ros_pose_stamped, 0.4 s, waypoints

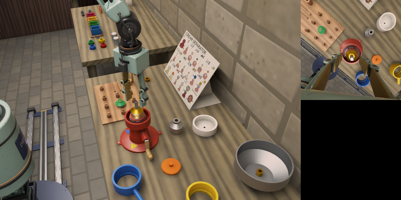R 660 -52 236, 0 0 -100, 57 -82 0, 72. Camera 487 -977 974, 20 76 -62, 96 -28 -4
pose: {position: {x: 0.6598, y: -0.0518, z: 0.2361}, orientation: {x: 0.954, y: 0.300, z: 0.001, w: 0.000}}
gripper: {position: 0.0720}

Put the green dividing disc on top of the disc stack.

pose: {position: {x: 0.6493, y: 0.0225, z: 0.2598}, orientation: {x: 0.954, y: 0.300, z: 0.001, w: 0.000}}
